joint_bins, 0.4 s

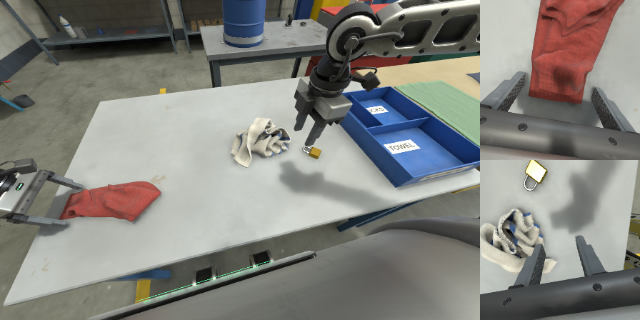R joints 124 62 -124 124 -79 79 -36, 358 -249 163, 0 0 -100, -100 -6 0, 46. L joints 86 78 -109 88 111 -66 -92, 389 410 20, -2 -34 -94, -100 7 0, 98. Torso joints 411. Base. Head -14 54. Camera 111 -18 454, 57 -14 -81, -24 -97 0

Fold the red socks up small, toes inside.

128 128 128 128 128 128 128 106 126 127 128 128 128 131 128 129 128 128 128 128 128 128
